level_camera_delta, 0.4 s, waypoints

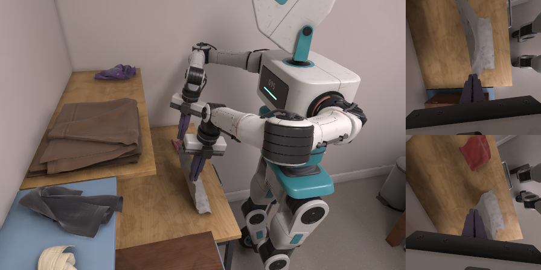R -73 594 885, -21 98 -5, 94 19 -29, 2. L -15 614 667, -23 97 3, 95 22 24, 2. Base. Camera 1575, 1 55 83, 100 -3 0

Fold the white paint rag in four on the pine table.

R468524491498503503499 L468524492499500503502 B500500500
